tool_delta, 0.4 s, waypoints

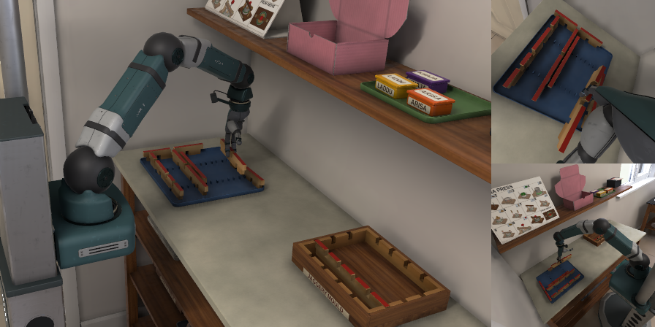R 5 766 1706, 12 80 -59, -15 60 79, 96, tips 15 -36 106, 24 129 108, 2 131 108. Base. Camera 908, 2 42 91, 100 -5 0

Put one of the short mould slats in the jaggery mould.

R473407558501521527500t500500499i488504496m511494503 B500500500
